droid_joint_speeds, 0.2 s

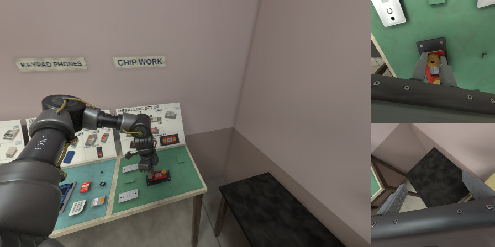R joints 96 86 -66 133 -68 -3 -48, 479 -416 293, 71 25 -66, 19 -97 -16, 110. L joints 105 51 -123 108 -67 2 73, 481 384 49, 1 0 -100, 95 30 1, 24. Torso joints 690. Base. Camera 133 38 608, 79 35 -50, 41 -91 0

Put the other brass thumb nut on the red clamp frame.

[-0.01, 0.00, -0.01, 0.01, 0.01, -0.01, 0.00, 0.00, 0.10, -0.03, -0.19, 0.04, 0.15, -0.01, -2.02, 0.84, 0.005, 0.000, 0.000, 0.00]
